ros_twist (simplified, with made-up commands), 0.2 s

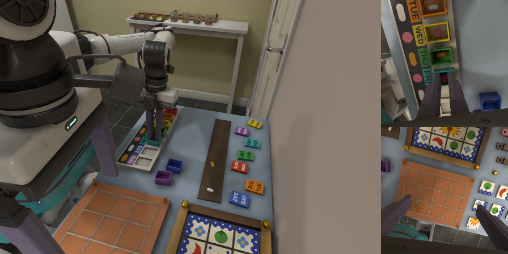R 318 -208 224, 0 0 -100, 0 -100 0, 128. L 296 160 46, -7 -8 -99, 99 -11 -6, 14. Base. Camera 474 -357 504, -9 78 -62, 99 14 3

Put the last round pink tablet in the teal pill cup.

right_twist: {linear: {x: 0.000, y: 0.000, z: 0.000}, angular: {x: 0.00, y: 0.00, z: 0.00}}
right_gripper: {position: 0.128}
left_twist: {linear: {x: 0.003, y: -0.003, z: -0.030}, angular: {x: 0.23, y: -0.18, z: 0.00}}
left_gripper: {position: 0.007}
cmd_vel: {linear: {x: 0.000, y: 0.000}, angular: {z: 0.00}}
